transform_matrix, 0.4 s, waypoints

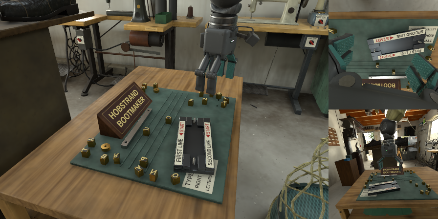R 592 150 184, 0 0 -100, 36 93 0, 112. Base. Camera 585 729 432, 22 -84 -50, -97 -25 0
matrix: -0.935 0.355 0.002 0.592 0.355 0.935 -0.002 0.150 -0.003 -0.001 -1.000 0.184; gripper: 0.112
base: 0.000 0.000 0.000

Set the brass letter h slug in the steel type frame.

matrix: -0.741 0.664 -0.102 0.616 0.656 0.748 0.101 0.112 0.143 0.008 -0.990 0.189; gripper: 0.049
